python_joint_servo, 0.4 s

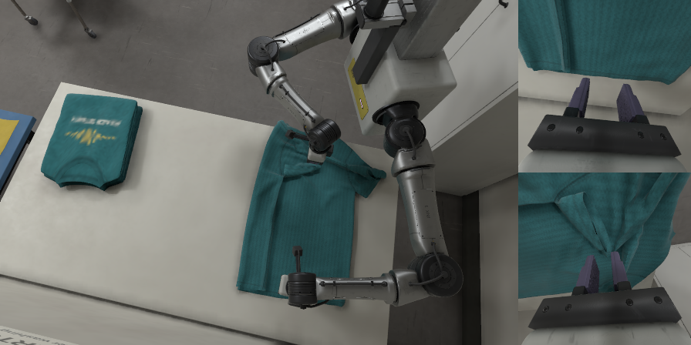R joints 85 -14 -93 108 85 -90 -39, 252 178 101, 0 0 -100, -34 -94 0, 22. L joints 71 90 -76 98 90 -85 78, 397 594 109, 0 0 -100, -94 34 0, 46. Torso joints 234. Base. Camera 534 575 1138, -8 -33 -94, -99 14 3
right.servo_j([1.479, -0.237, -1.625, 1.878, 1.478, -1.565, -0.675])
right.gripper.move(0.022)
left.servo_j([1.243, 1.569, -1.329, 1.708, 1.564, -1.487, 1.359])
left.gripper.move(0.046)
torso.move(0.234)
base.move(0.000, 0.000, 0.000)

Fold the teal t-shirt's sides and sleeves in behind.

left.servo_j([1.245, 1.545, -1.322, 1.697, 1.558, -1.496, 1.357])
base.move(0.000, 0.000, 0.010)
